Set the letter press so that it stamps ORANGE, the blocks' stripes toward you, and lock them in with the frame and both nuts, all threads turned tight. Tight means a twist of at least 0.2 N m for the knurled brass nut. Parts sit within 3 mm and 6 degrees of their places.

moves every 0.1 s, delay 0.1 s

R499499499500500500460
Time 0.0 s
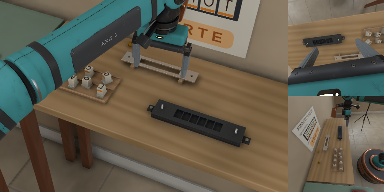C546 R513669438500600500405500531110

R497500500500500500460
R494502502500500500460
R485509510500501500460
R473519519500503500472
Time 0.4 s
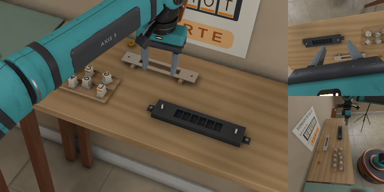C546 R512670438500600500405500531052

R458531530500504500500
R445540539500506500500
R437546545501506500500
R433549547501507500500
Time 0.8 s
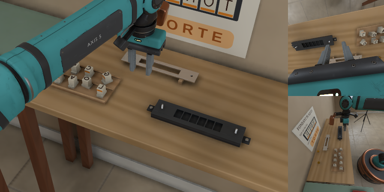C546 R498680449500600499407500536034

R432551548501507500500
R432551548500507500500
R435549547500506500500
R439546544501506501500
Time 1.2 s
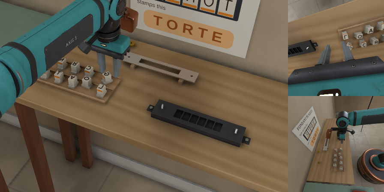C546 R476698465501600499410501544034

R450537535501505501500
R464527525
R479515514501502500500
R490506506
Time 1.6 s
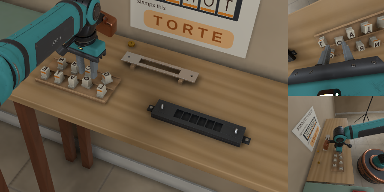C546 R460710477500600499412501548034

R496501502
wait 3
R500499499
hold
R500498498
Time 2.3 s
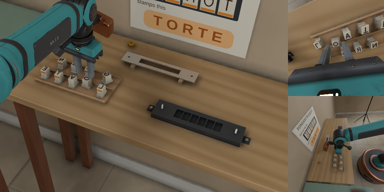C546 R459711478500600500413500549034

hold
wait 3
R500500499
R500502499
R500508499
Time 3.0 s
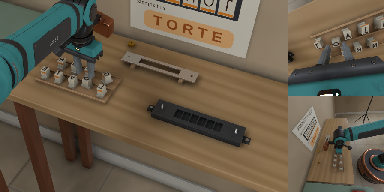C546 R459711478500600500413500549034

R500513500
R500517500
R500517499
R500513499
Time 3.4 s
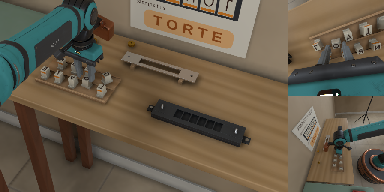C546 R459715478500600500413500549034

R500508499
hold
hold
hold
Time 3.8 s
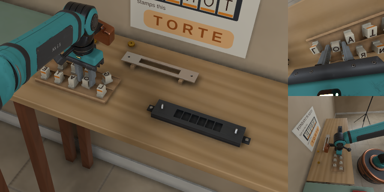C546 R459719478500600500413500549034

R500499499500501500481
hold
hold
R499499499
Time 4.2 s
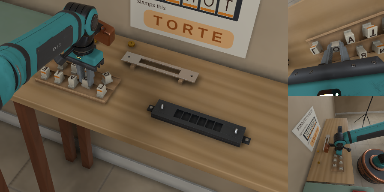C546 R459719478500600500413500549021

hold
R499499499500500500493
R500499499500500500504
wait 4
R500496499
R500490499
R500478499
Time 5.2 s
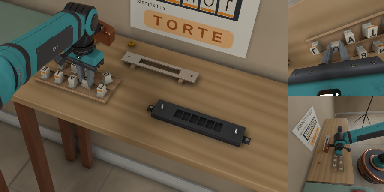C546 R459719478500600500413500550021

R500468499500499500500
R505463497500497500500
R513466494500493500500
R529476487500486500500
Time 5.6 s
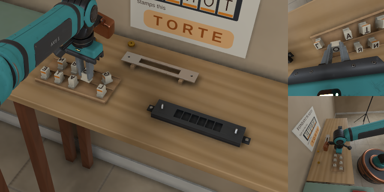C546 R459710478500600500413500549021

R545486480500478500500
R560494474500471500500
R569497470500467500500
R574498468500464500500
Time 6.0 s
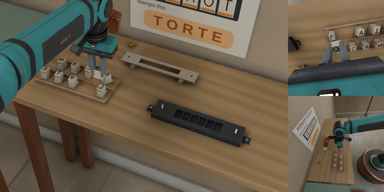C546 R472704472500600500404500528021

R576499467500463500500
R576499466500463499500
R576499466500463499500
R576499467500463499500
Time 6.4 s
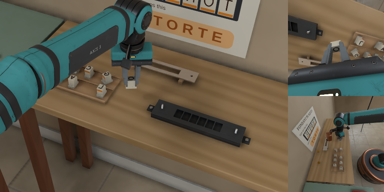C546 R497704462499600501401499486021

R576499467499463499500
R576499467499463499500
R576499467499463499500
R575499467500463499500
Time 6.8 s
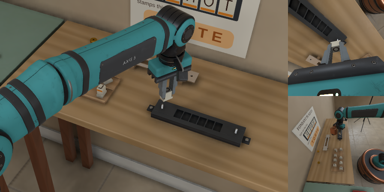C546 R523704450499600500417500445021

R573499468500465499500
R564500472500469499500
R552502478499475499500
R533508485499483499500
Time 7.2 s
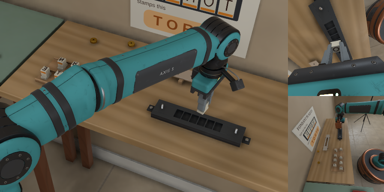C546 R548704440499600501446500416021

R518514492499490499500
R506521496
R502523499
R500518499
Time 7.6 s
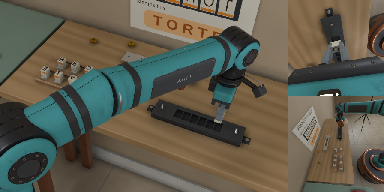C546 R557709436500600500460500408021

R499510500
R499504499
hold
hold
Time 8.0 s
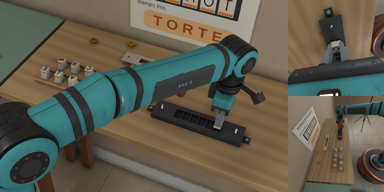C546 R557714436500600500460500408021

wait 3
R498497500
R497497500
hold
hold
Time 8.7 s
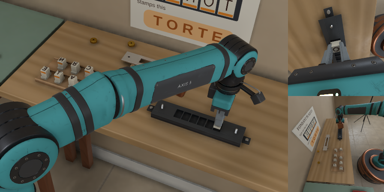C546 R557714436500600500460500408021

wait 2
R500500499
R500501499
R500503499
R499504500
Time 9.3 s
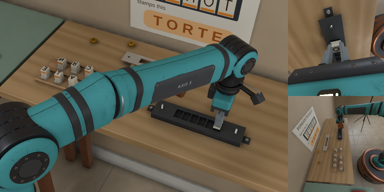C546 R557714436500600500460500408021

R499505500
R499505500
R499505499
R499505499
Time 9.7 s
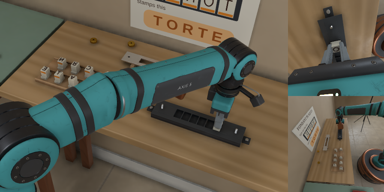C546 R557717436500600500460500408021

R499504499
R499503499
hold
hold
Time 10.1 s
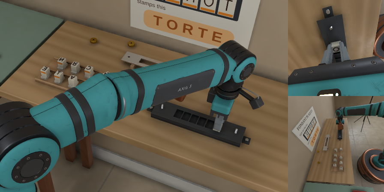C546 R557718436500600500460500408021

hold
R499499499500500500511
hold
hold
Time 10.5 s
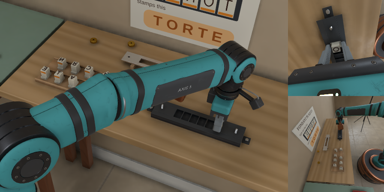C546 R557719436500600500460500408032

hold
R498497500
R498495500
R499490500
R499480500
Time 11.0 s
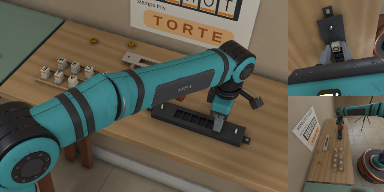C546 R557718436500600500460500408032

R497471500500500500503
R490469504
R480473509
R464484518
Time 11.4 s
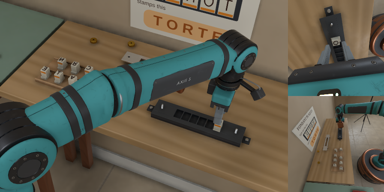C546 R555710436500600500460500408035

R449491526
R436496532
R430498536
R427498537
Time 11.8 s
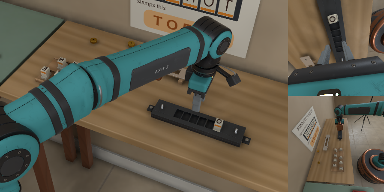C546 R539707446500600500460500408035

R426498538
R425499538
R425499538501499500500
R425499538
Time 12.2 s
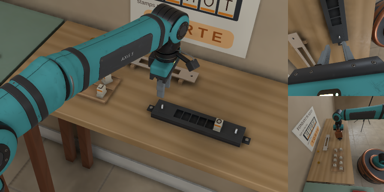C546 R514707459500600499460500408035

R426500538
R426500538
R426502539
R425504539
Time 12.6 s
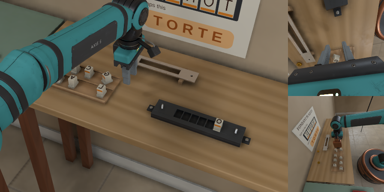C546 R490707472501600500461500408035

R425505538
R426506538
R428505537500499501500
R436505533
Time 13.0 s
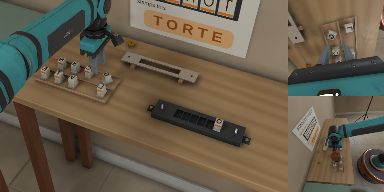C546 R465709485501600500461500408035

R447504527
R464502518
R479500510
R491499504
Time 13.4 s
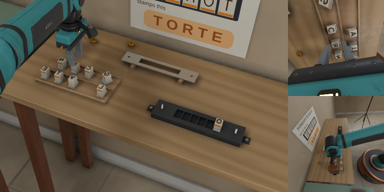C546 R448711494501600499461500408035

hold
hold
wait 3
R501500499
hold
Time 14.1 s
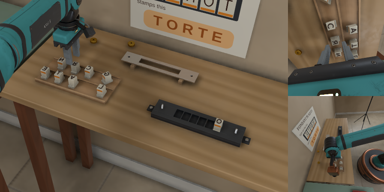C546 R447711495500600500461500408035

hold
R501499499
hold
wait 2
R500500499
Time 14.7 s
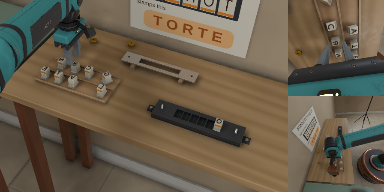C546 R448711495500600500461500408035

R500502499
R501508499
R501513499
R501517499
R500517499
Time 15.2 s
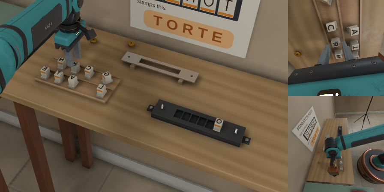C546 R448713495500600500461500408035

R500513499
R500508499
R500503499
hold
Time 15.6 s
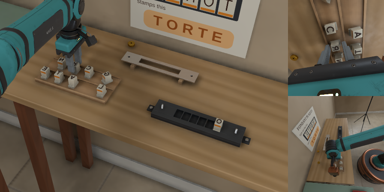C546 R448719495500600500461500408035

hold
R500499499500500500480
hold
hold
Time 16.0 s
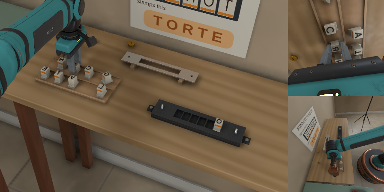C546 R448719495500600500461500408021

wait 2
R500499499501500500493
hold
R500499499500500500504
hold
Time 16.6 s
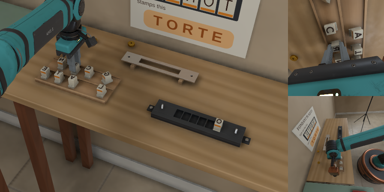C546 R448719495500600500461500408021

hold
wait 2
R500495499
R500490499
R500478499
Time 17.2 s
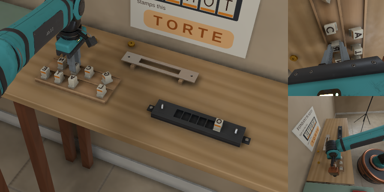C546 R448719495500600500461500408021

R501468498501501500500
R505463496500505500500
R512465492500511500500
R528476484500524500500
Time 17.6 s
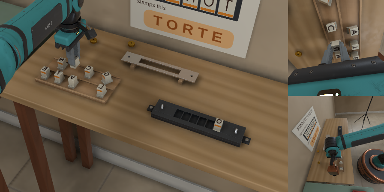C546 R448710495500600500460500408021

R543486476500537500500
R558494468500550500500
R566497463500557500500
R571499461500561499500
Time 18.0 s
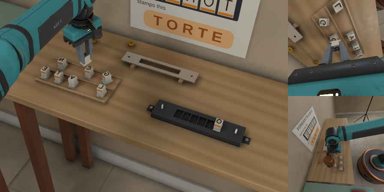C546 R460704488499600500429499429021

R573499460500563499500
R573499460500563499500
R573499459499563499500
R573499459499563499500
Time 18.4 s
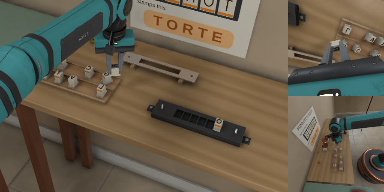C546 R484704475499600500400499495021

R573499459499563499500
R573499460499563499500
R573499460499563499500
R573499460499564499500
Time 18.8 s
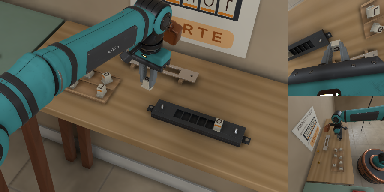C546 R509704461499600500423499564021

R573499460499563498500
R571499461499562499500
R567499463499559499500
R557501468499550499500
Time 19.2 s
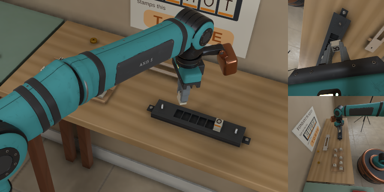C546 R534704448499600501487499599021

R544506475499538499500
R527514485499524499500
R513522492
R504525497
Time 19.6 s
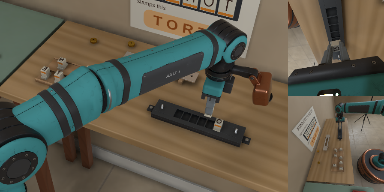C546 R550706439499600501536500593021

R500522498
R500514499
R499508499500501500500
hold
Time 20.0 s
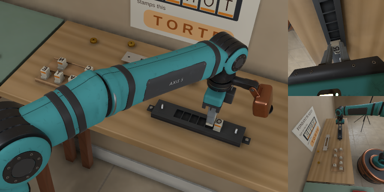C546 R551714438500600500540500592021

hold
R499498500
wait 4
R498498500
R497498500
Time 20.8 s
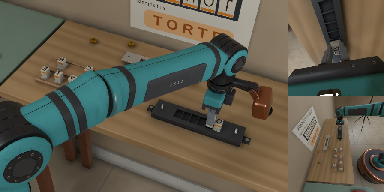C546 R552715438500600500540500591021

hold
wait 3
R499499499
R500501500
R500503500
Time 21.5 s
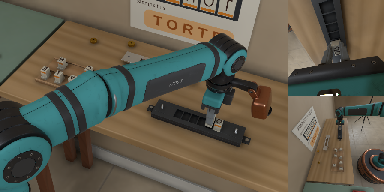C546 R551715438500600500540500591021

R499504500
R499505499
R498505499
R499504499
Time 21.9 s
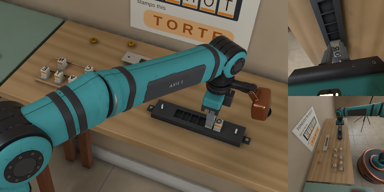C546 R551717438500600500540500591021

R499503499
hold
hold
hold
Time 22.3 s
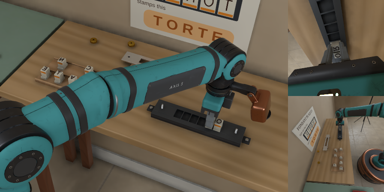C546 R551719438500600500540500591021

R499499500500500500511
hold
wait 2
R498498499
R498495499
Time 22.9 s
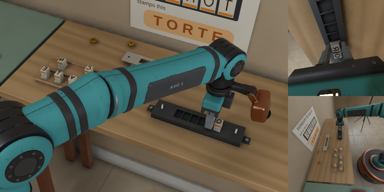C546 R551719438499600500540500591032

R499490499
R499480499
R497471500500500499503
R490469503
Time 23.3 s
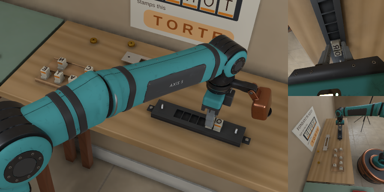C546 R551715438499600500540500591032

R479473507
R462483513500499500500
R447491520
R433496524
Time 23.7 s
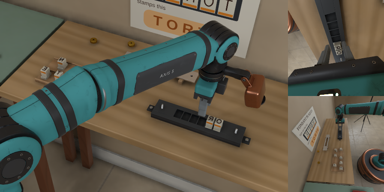C546 R543707441500600500540500592035

R426498527
R422498528
R422498529
R422499529
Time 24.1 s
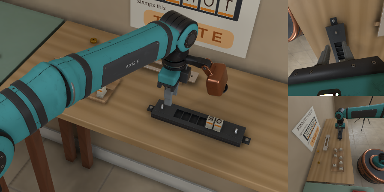C546 R519707451501600500540500592035

R422500528
R421501528
R421502528
R421503529500499501500
